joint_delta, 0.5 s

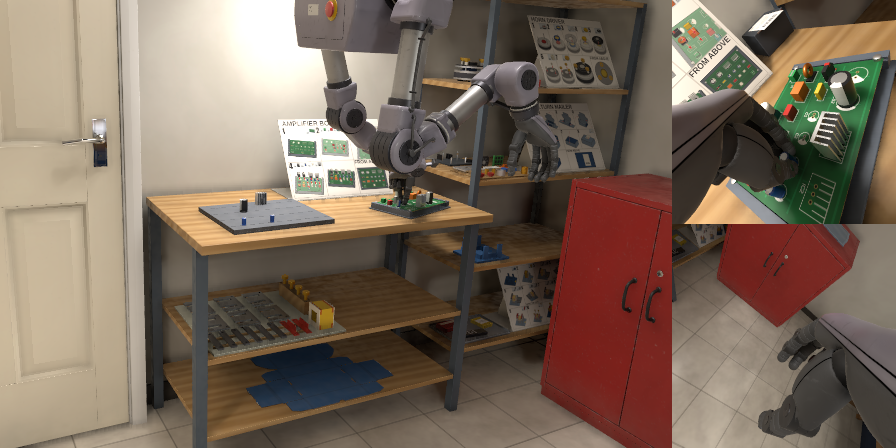R joints -15 3 140 0 -100 0, 313 -287 283, -21 -5 -98, 98 0 -21, 60, tips 15 9 125, 24 84 126, 5 84 125, -14 85 122, -36 84 110. L joints 12 3 54 -40 -56 90, 485 389 43, 4 1 -100, -36 -93 -3, 3, tips 15 -38 124, 21 -58 124, 5 -56 125, -12 -43 56, -28 -40 51. Torso joints 658. Base. Camera -836 -1377 564, 49 83 -27, 87 -50 6

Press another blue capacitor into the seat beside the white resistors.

R501497500498500498501t500500500i500500500m500499500r500501500l500500500 L501501501505498497508t500505500i500495500m500496500r500500500l500500500 B500500500
